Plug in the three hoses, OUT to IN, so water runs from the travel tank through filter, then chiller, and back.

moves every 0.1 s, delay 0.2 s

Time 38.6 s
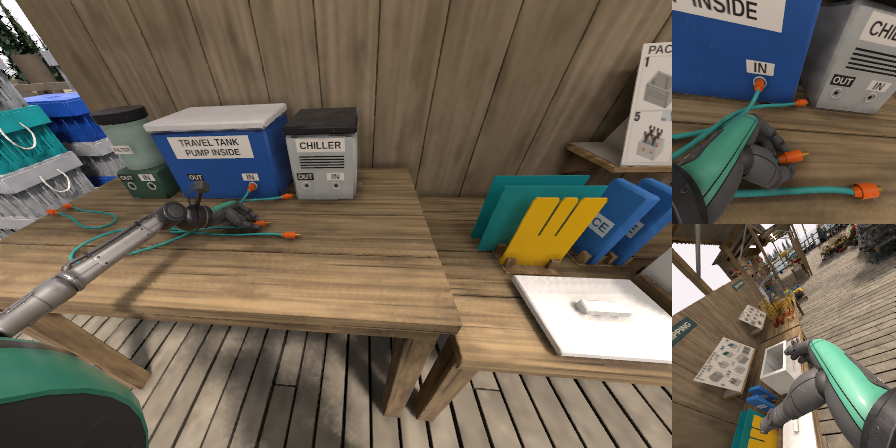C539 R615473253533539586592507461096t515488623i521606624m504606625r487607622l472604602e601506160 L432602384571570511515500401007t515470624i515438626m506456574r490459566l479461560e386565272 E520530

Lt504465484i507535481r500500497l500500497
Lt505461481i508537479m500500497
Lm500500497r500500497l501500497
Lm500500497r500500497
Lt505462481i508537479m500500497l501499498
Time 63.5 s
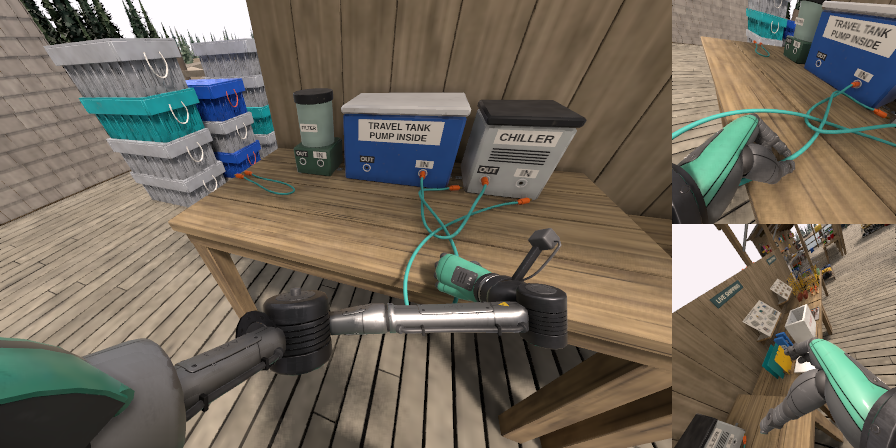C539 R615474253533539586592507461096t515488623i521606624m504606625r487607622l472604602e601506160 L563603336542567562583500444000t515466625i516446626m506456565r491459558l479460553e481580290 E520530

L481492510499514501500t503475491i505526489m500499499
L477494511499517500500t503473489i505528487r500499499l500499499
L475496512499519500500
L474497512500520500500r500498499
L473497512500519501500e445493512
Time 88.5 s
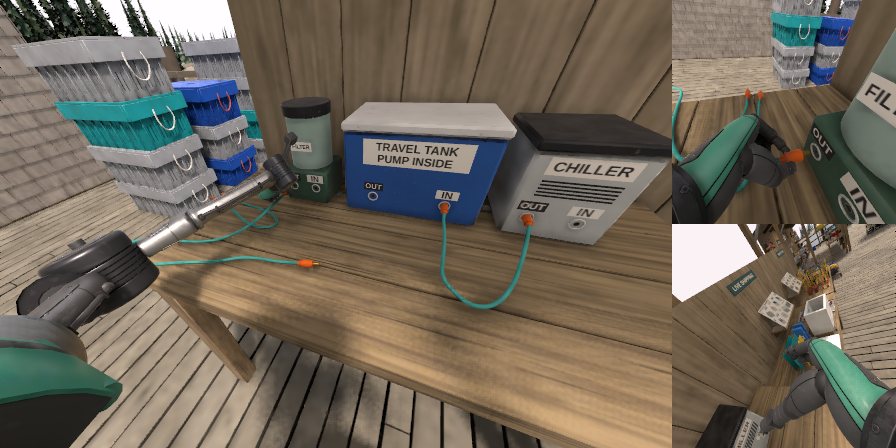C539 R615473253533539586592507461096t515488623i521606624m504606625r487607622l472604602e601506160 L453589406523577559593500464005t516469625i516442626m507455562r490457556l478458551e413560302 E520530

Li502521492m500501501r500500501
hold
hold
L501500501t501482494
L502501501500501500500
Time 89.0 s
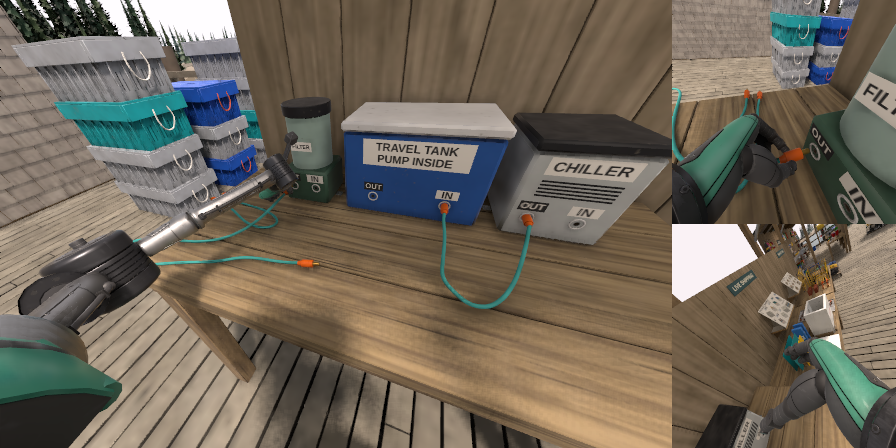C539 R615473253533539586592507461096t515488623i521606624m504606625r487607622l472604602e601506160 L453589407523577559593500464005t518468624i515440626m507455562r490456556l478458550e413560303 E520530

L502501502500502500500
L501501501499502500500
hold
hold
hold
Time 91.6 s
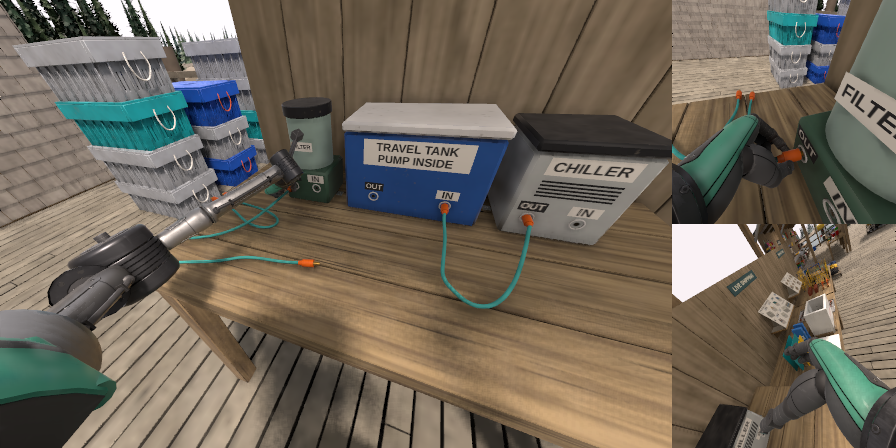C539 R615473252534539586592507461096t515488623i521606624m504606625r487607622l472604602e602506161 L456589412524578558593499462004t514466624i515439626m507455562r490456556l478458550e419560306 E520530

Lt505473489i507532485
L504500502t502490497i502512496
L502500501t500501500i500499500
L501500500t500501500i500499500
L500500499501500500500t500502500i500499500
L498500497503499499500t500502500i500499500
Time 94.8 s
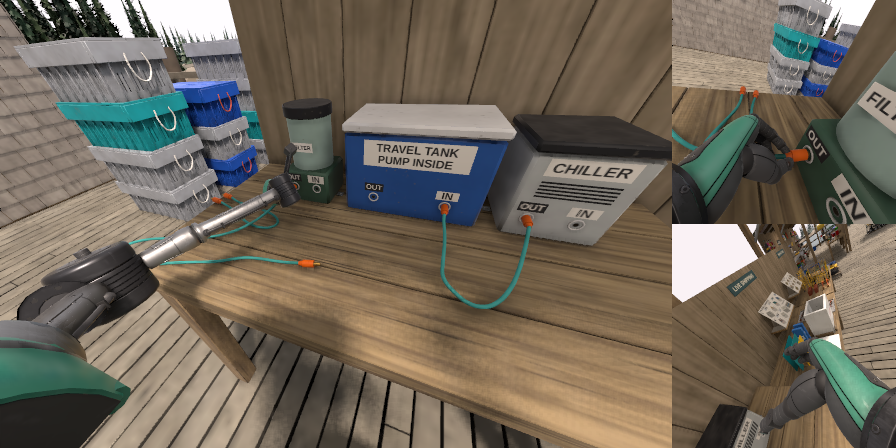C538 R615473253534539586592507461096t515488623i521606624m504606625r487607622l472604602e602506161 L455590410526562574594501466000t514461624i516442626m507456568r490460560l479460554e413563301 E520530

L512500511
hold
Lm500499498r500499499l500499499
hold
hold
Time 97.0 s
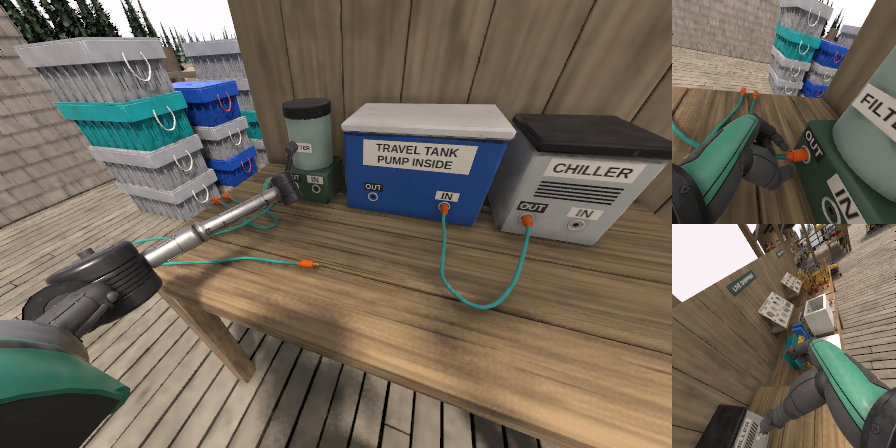C539 R615473253533539586592507461096t515488623i521606624m504606625r487607622l472604602e601506161 L455589409525562574595501468013t515473625i515433626m506457573r490460565l478461557e413564301 E520530

Ll501500501
Li500501500
L499499498
L498498497l500500501
L498494494
L497489490
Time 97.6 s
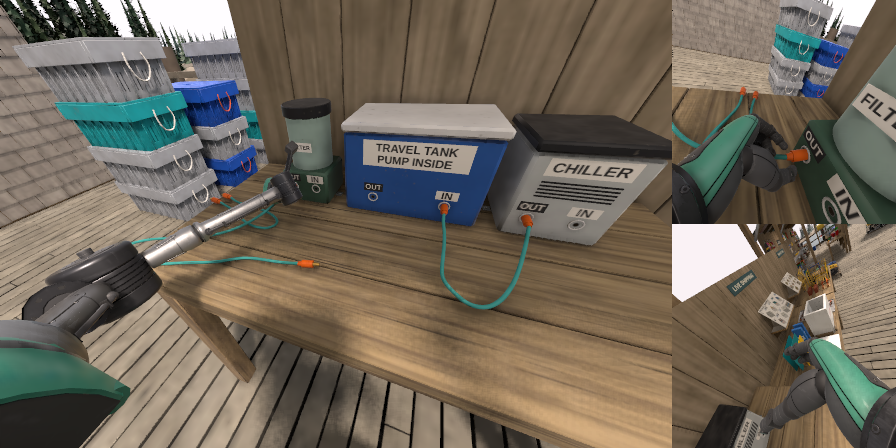C539 R615473253533539586592507461096t515488623i521606624m504606625r487607622l472604602e601506160 L455589409525562574595501468015t515475624i515432626m506457574r490460566l479461559e413563301 E520530

L496485485500502500500
L495484480500505500500
L497485476499508501500
L499488472499511501500
L501490470499515501500e468480479
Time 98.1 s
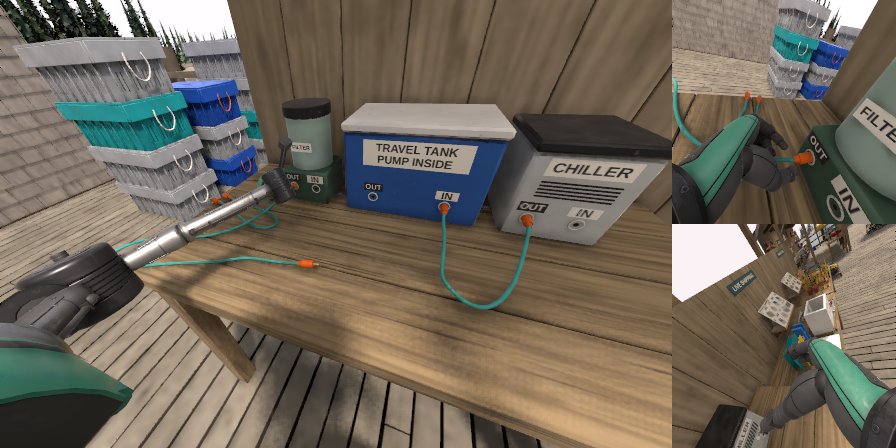C539 R615473253533539586592507461096t515488623i521606624m504606625r487607622l472604602e601506160 L454583403527562574594501465015t515475624i515432626m506457574r490460566l479461560e406561298 E520530

L502494468499518501500
L502495468498519501500
L503498467498519502500
L503498468498519501500
L503499468498520501500
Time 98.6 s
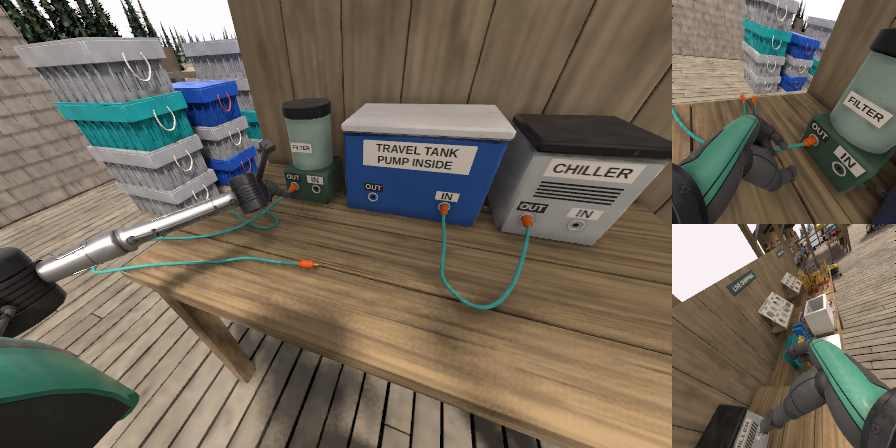C539 R615474253533539586592507461096t515488623i521606624m504606625r487607622l472604602e601506160 L455579388543564564581502442015t515475624i515432626m506457574r490460566l479461560e391552287 E520530

L503499468498520501500
L503499468499520501500
L504499468499519501500
L504500468498519501500
L504504468498519502500
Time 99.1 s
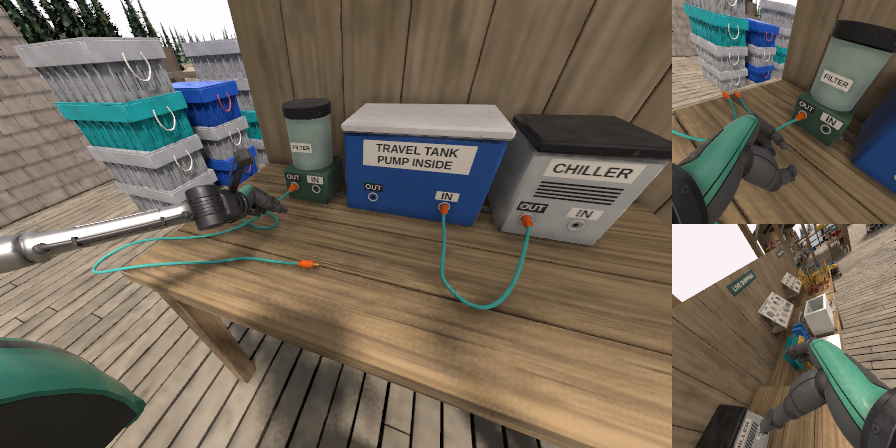C539 R615474253533539586592507461096t515488623i521606624m504606625r487607622l472604602e601506160 L458578371560567544557503418015t515475624i515432626m506457574r490460566l479461560e380537273 E520530

L503507469499519502500
L504511469499519501500
L504515469498519501500
L504517471498518501500
L503516475499516501500
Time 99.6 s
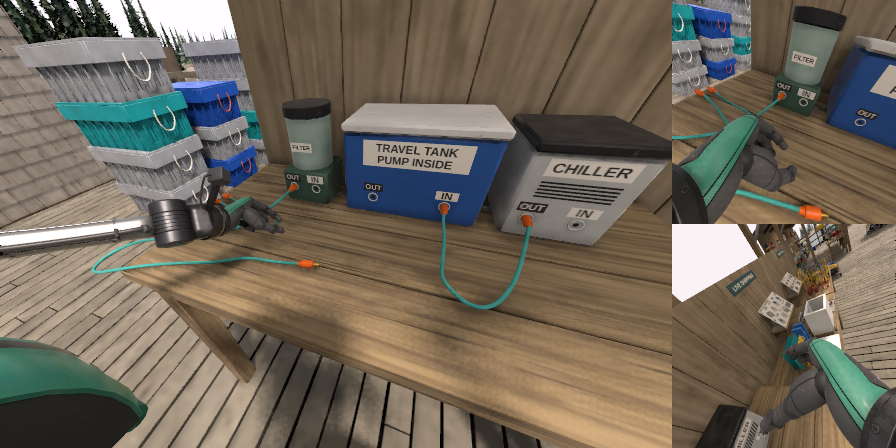C539 R615474253533539586592507461096t515488623i521606624m504606625r487607622l472604602e601506160 L460581355568569524531503405015t515475624i515432626m506457574r490460566l479461560e377524262 E520530

L503513480499513501500
L502509486499509501500
L501505492
L500502497500502500500
hold
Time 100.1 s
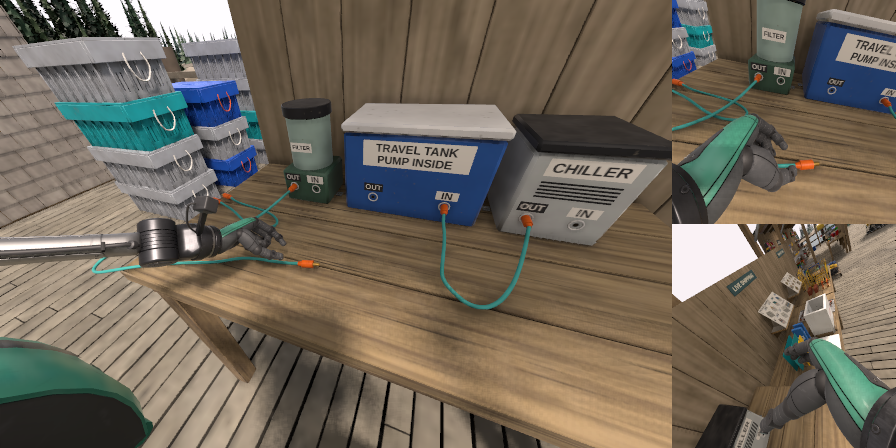C539 R615474253533539586592507461096t515488623i521606624m504606625r487607622l472604602e601506160 L462589341570571502503500400015t515475624i515432626m506457574r490460566l479461560e379516261 E520530

L500500500
hold
hold
L500500502500501500500
L499501505500503500500
L498502508500505500500
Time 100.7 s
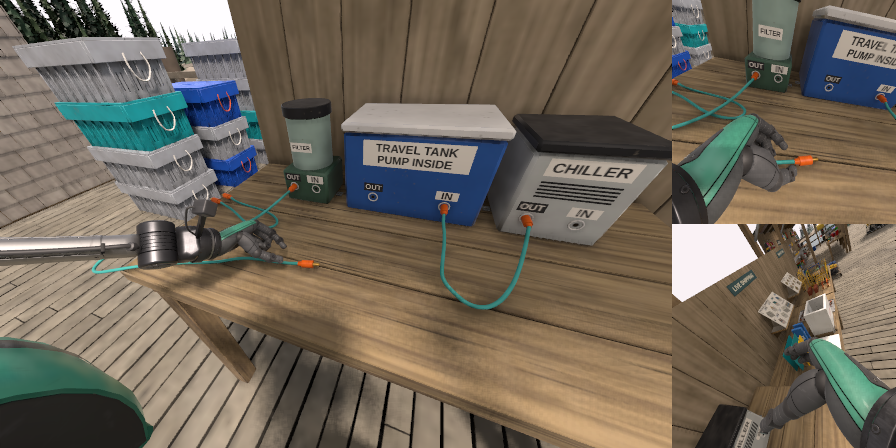C539 R615474253533539586592507461096t515488623i521606624m504606625r487607622l472604602e601506160 L462589340570571501501500400015t515475624i515432626m506457574r490460566l479461560e379515261 E520530

L500503509500507499500
L500502508500506499500
L501502506499505500500e514485516
L500500504500503500500e510489510
Le505495505
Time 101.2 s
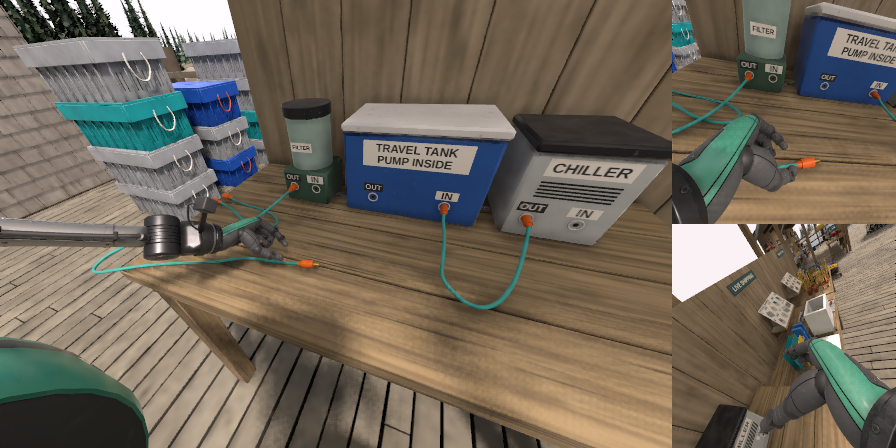C539 R615474253533539586592507461096t515488623i521606624m504606625r487607622l472604602e601506160 L462590343570571494492500400015t515475624i515432626m506457574r490460566l479461560e383509268 E520530

hold
hold
hold
L504503499
L509507499
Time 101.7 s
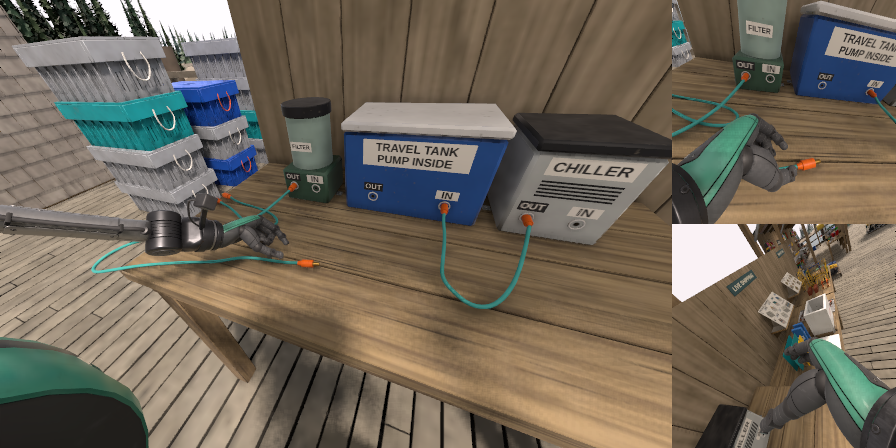C539 R615473253533539586592507461096t515488623i521606624m504606625r487607622l472604602e601506160 L462590344570571492489500401015t515475624i515432626m506457574r490460566l479461560e386506270 E520530

L516512498
L520516497
L520518496
L517517497
L512515498
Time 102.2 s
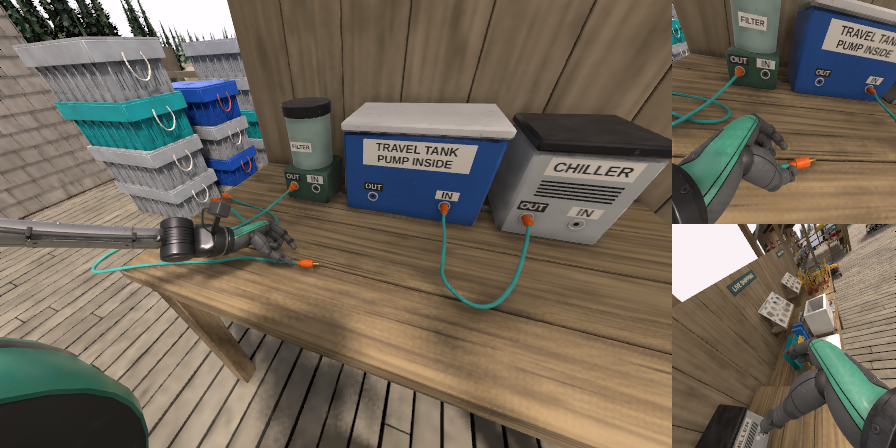C539 R615473253533539586592507461096t515488623i521606624m504606625r487607622l472604602e601506160 L468595343570571492489500401015t515475624i515432626m506457574r490460566l479461560e383516272 E520530

L507512499
L504509500
L502506500
hold
hold
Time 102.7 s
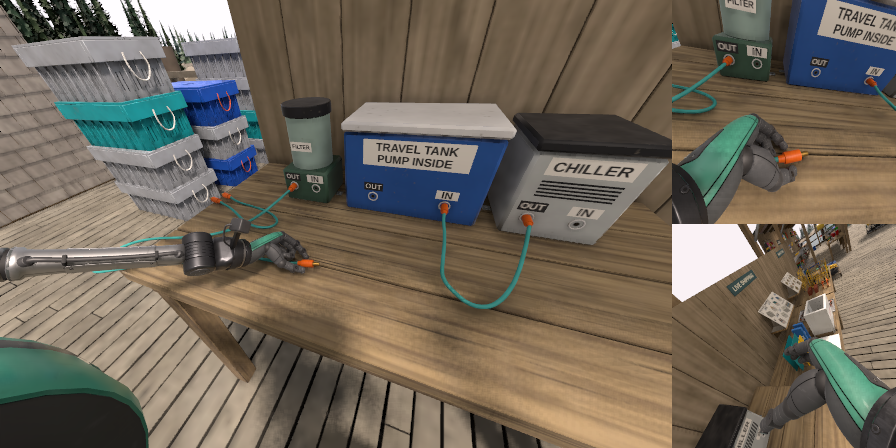C539 R615473253533539586592507461096t515488623i521606624m504606625r487607622l472604602e601506160 L473602343570571492489500401015t515475624i515432626m506457574r490460566l479461560e380530273 E520530

L500503500499501500500
hold
hold
hold
Lt500495500i500505500
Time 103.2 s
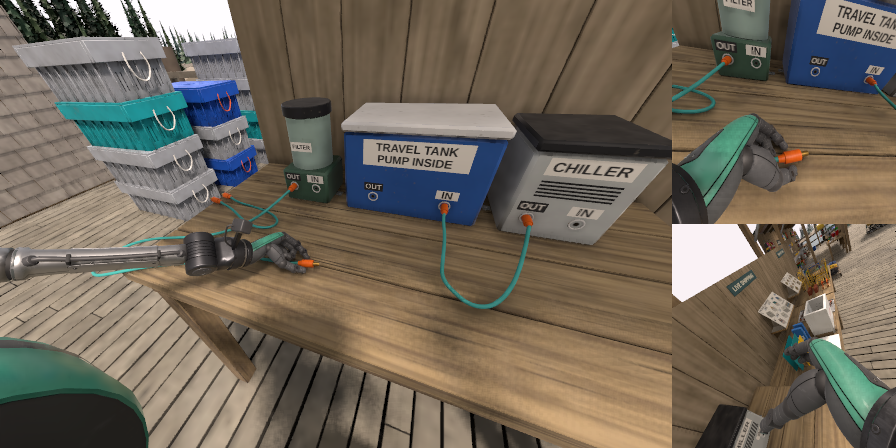C539 R615473253533539586592507461096t515488623i521606624m504606625r487607622l472604602e601506161 L473602343570571492488500401015t516474624i515432625m506457574r490460566l479461559e381530273 E520530

hold
Li500505500
Lt499496500i500506500
Lt499496500i500507500
Lt499496500i500507499
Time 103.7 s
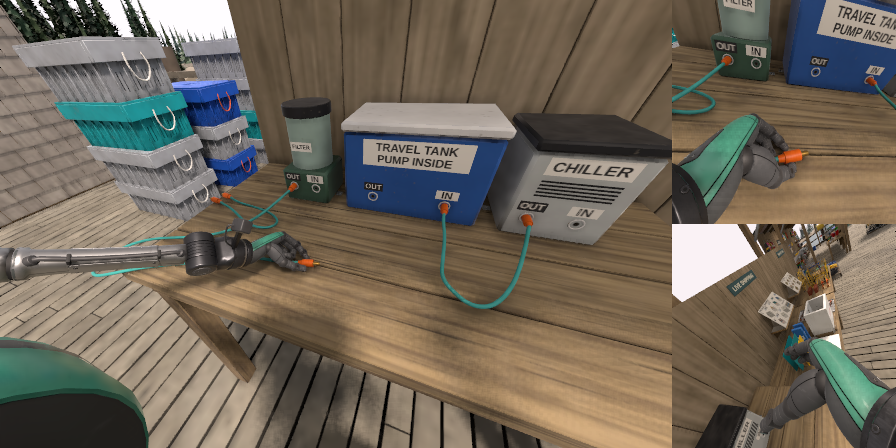C539 R615473253533539586592507461096t515488623i521606624m504606625r487607622l472604602e601506161 L473602343570571492489500401009t516470624i516435626m506457574r490460566l479461559e380530273 E520530

Lt499498500i500505499
Lt501484495i503519494m500500498r500500498l500500499
Lt503470487i506532485m500500497r500500497l500500497
Lt504461480i508540477m500500497l501500497
Lm500500497r500500497
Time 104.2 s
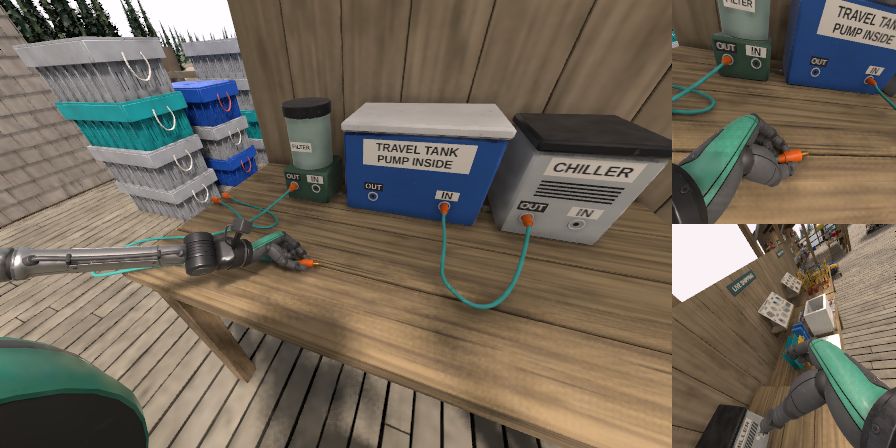C539 R615473253533539586592507461096t515488623i521606624m504606625r487607622l472604602e601506161 L473602343570571492488500401005t516468625i516439626m506457573r490460565l479461559e381530273 E520530

L500502499i508539478m500500497r500500497l501499498
Lm500500497l500500498
Lt504462481m500500497r500500497l500500498
Lm500500497l500500498
hold
Lt503471487i506530485m500500501r500499500l501500500
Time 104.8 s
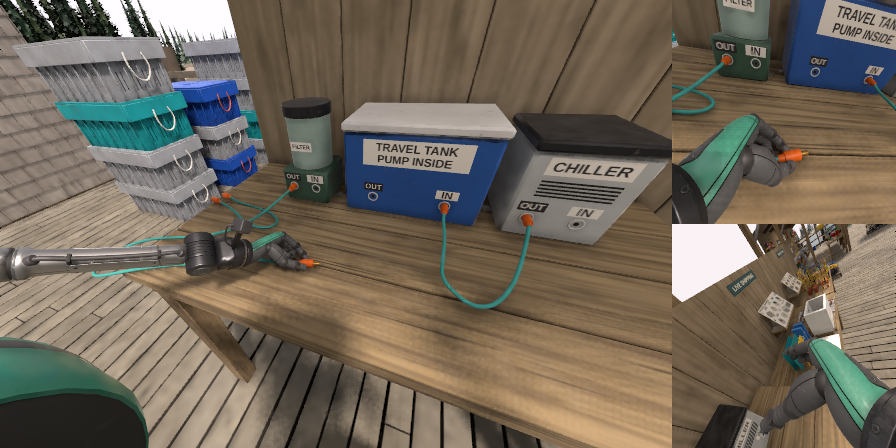C539 R615473253533539586592507461096t515488623i521606624m504606625r487607622l472604602e601506161 L474602343570571492488500401003t516466624i516440626m507456568r490460560l479460555e381530273 E520530

Lt501490496i502511495m500501504r500499504l500500502
Lt499504500i499496499m500500507r500500504l500501505
L500502499t499506500i499494500r500501503l500501505
L501503500500500502500t499506500i499493500r500500502l500501505e501499503
L501504500500500504500t499505500m500500502r500500502e501502502
L501505501500500505500t498505500i499494500e501504503
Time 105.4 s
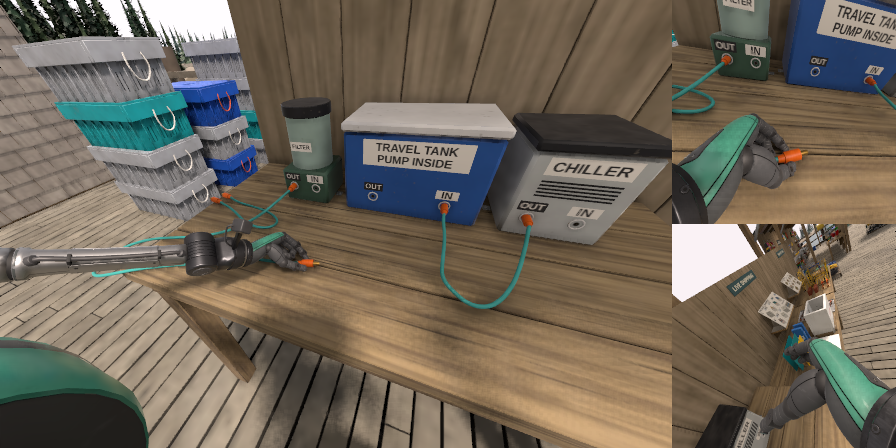C539 R615473253533539586592507461096t515488623i521606624m504606625r487607622l472604602e601506161 L474602343570571492488500401007t516470624i515437625m507457573r490460563l479461558e381530273 E520530

L502506501500500505500i499494501e500507502
L501506501t498501500i499496501l500500499
Lt499487497i501508498m500500498r500499499l501499498
Lt501474492i503521493m500500497r500500497l501500497
Lt502464484i505531485m500500497l501500497
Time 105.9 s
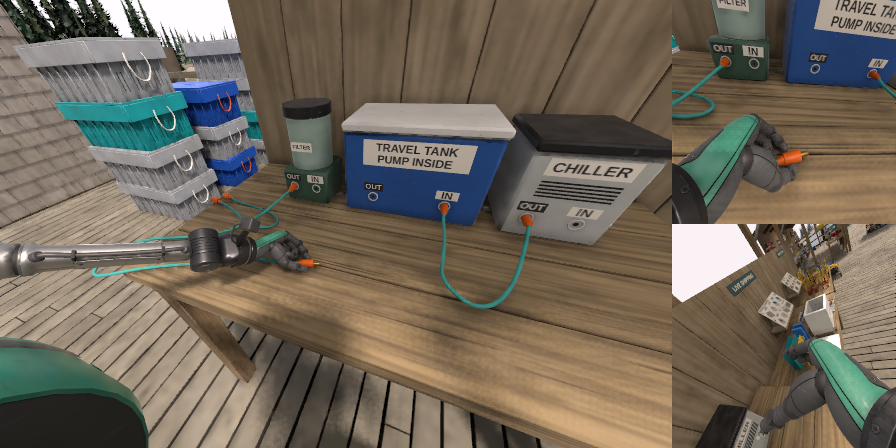C538 R615473253533539586592507461096t515488623i521606624m504606625r487607622l472604602e601506161 L474602344566575492488500401012t517473624i516436624m507457575r490460565l478461561e381530275 E520530

Lt501475490i504523490m500500497r500500497l501500497
Lt502471487i505527487m500500497r500500497
Lt502470486i505528486m500500497r500500497l501500497
Lt503468485i506530485m500500497r500500497
Lm500500497l500500498
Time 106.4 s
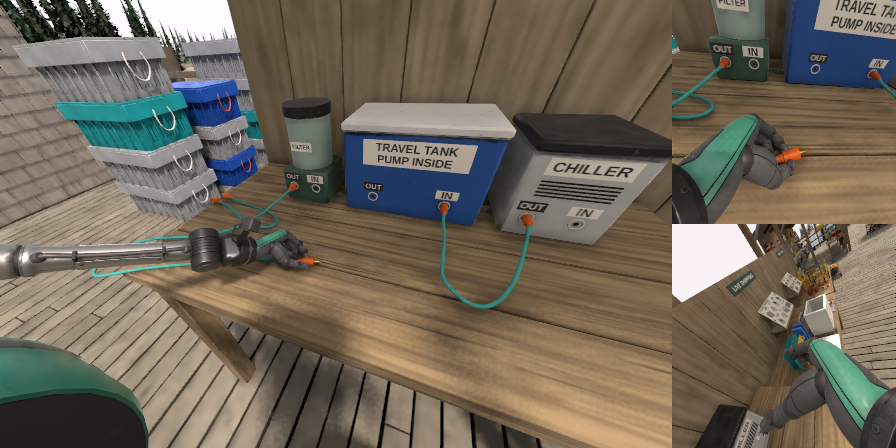C539 R615473253533539586592507461096t515488623i521606624m504606625r487607622l472604602e601506161 L474602344566575493488501401003t517466623i516439623m507456570r491460561l479461556e381531275 E520530

Lt502468485m500500497r499499498l500500498
hold
Lm500500497r499499498l500499498
hold
L499503498
L499499498i506531485m500499499r500498499l500499499
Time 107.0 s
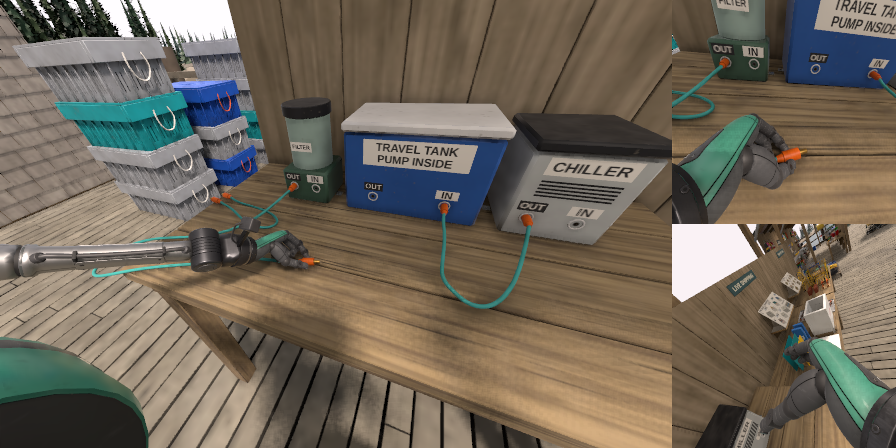C539 R615473253533539586592507461096t515488623i521606624m504606625r487607622l472604602e601506161 L474602344566575493488501401003t517466623i516439623m507456565r490460557l479461552e381531275 E520530

L499491498
L500481499
L500469500t502475489i505526488m500499499r500499499l500499499
L500461500t501483494i504519493m500499498
L499456500t500488496i502514495r500499499
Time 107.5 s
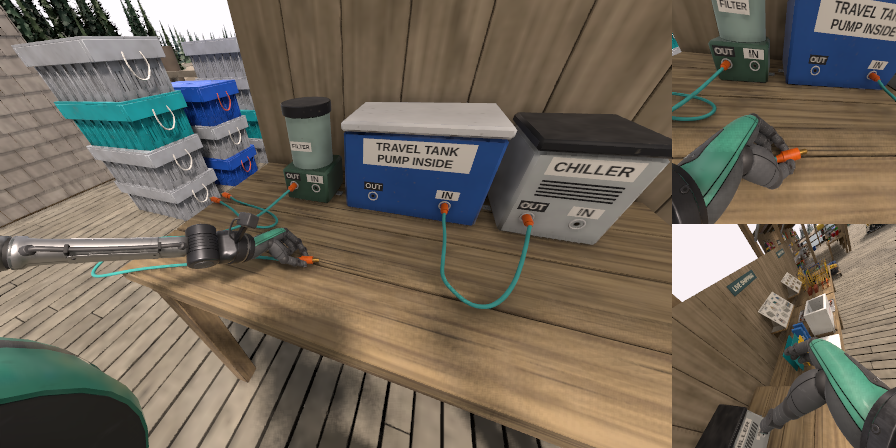C539 R615473253533539586592507461096t515488623i521606624m504606625r487607622l472604602e601506160 L474599343565575492488500401003t517466623i516439624m507455563r490458556l478459551e382525274 E520530

L500454500m499500500
L500458500500499500500t501483494i502517493
L500465500t501484495i503516495m500500501
L500475500i503515495
L500484501t501481493i502519493r500500501
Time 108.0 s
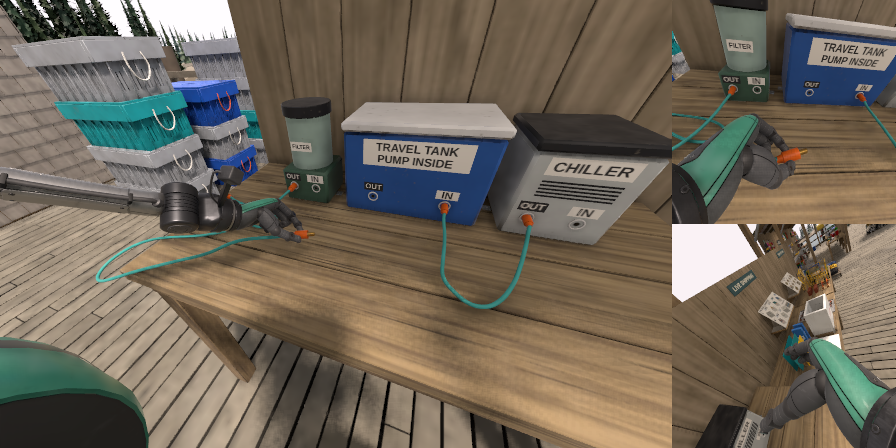C539 R615473253534539586592507461096t515488623i521606624m504606625r487607622l472604602e601506160 L474578343565576493489500401005t516467623i516439624m506455562r490457555l478458550e393496271 E520530

L500492500t502477491i503523490l500500501
Lt503474489i504526488
Lt502481493i504519493r499500500
Lt501487496i502513496l501500499
hold
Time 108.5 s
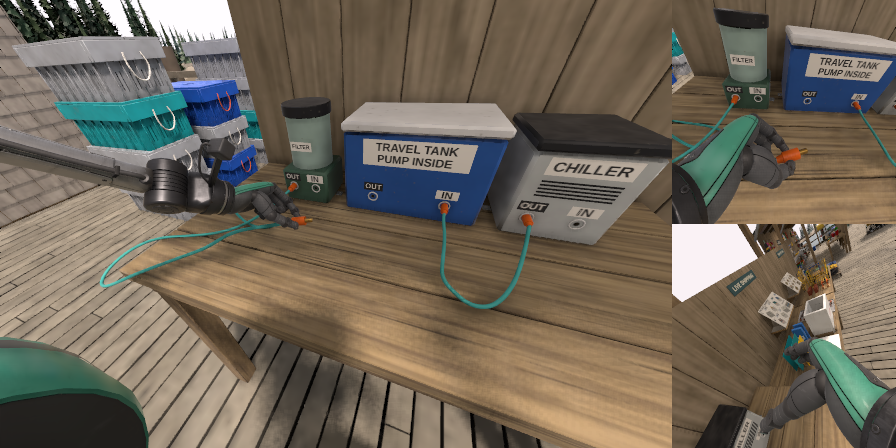C539 R615473253533539586592507461096t515488623i521606624m504606625r487607622l472604602e601506160 L474570343565576493489500401005t516467623i516439624m507455562r490457556l478458551e402484268 E520530

Li500514495l501500500 B500499500
B500494498
Lt502484495i503516495 B500487496
B501480493
B501473492
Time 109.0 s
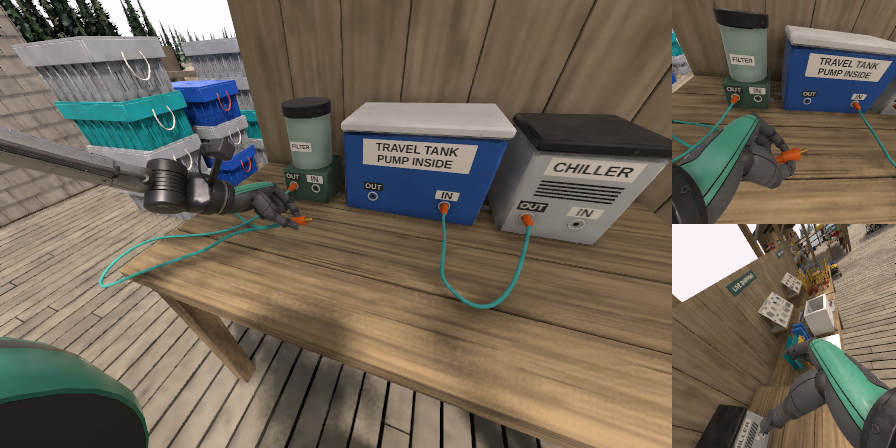C539 R615473253534539586592506461096t515488623i521606624m504606625r487607622l472604602e602506160 L474570343565575493489500401005t516467624i516439625m507454562r489457556l478458551e403484267 E520530

B501466490
B500460488
B501455485
B501450484
B501446483
